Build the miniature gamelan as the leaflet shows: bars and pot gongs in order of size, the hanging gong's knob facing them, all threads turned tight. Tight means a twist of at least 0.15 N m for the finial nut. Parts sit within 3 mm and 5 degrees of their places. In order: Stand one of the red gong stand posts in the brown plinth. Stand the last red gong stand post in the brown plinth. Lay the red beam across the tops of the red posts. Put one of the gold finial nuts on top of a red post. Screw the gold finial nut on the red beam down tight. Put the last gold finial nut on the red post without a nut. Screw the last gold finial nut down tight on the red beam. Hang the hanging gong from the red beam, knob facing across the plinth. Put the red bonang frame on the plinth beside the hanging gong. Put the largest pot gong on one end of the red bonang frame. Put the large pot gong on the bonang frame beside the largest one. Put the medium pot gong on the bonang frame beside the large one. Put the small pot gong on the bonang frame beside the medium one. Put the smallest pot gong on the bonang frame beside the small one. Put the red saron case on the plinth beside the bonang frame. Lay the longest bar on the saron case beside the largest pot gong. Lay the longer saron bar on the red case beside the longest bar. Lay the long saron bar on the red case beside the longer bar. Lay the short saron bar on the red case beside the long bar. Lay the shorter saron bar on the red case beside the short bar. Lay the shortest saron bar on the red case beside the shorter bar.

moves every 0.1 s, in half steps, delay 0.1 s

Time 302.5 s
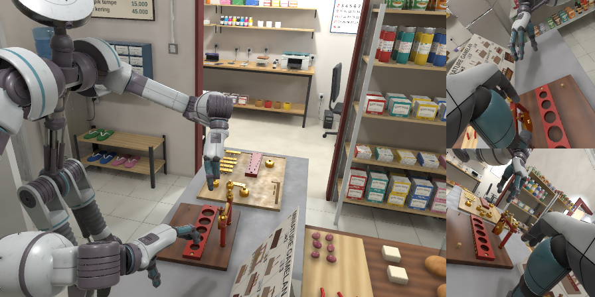C524 R476656415532588536559452565119t521486652i530630654m506630654e339637397 L499634493500600499497501600037t523479640i522398652m509446593e476616622

L552514593500480500500t500492496i502509485
L552524593500478500500t500490499i502509490
L552528593500478500500t500489500i502509496
L552528593500480500500t500496499i501510499e464490576
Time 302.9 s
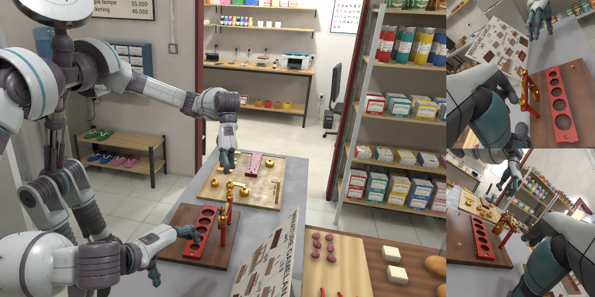C524 R476656415532588535559452565119t521486652i530630654m506630654e339638397 L510637513500600498481502598021t524469634i525410635m509446593e470615639

L552530593500480500500i501510500
L552528593500478500500t500499500i500505500
L551528592500478500500t500495500i500505500
L551530592501480498500t500502500i500502500
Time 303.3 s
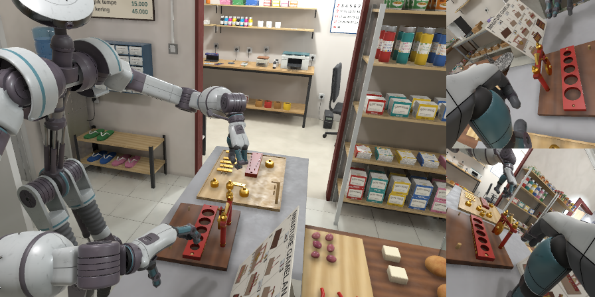C524 R476656415532588535559452565119t521486652i530630654m506630654e339638397 L522643533500600498466502594012t524465633i526420635m509446593e463613655

L551528590499480497500t501497498i501508497m500500497
L551530590498480499500t500501500i500502500m499500500
L551528592500478500500t500497501
L552528593501478498500t500497501e471482542
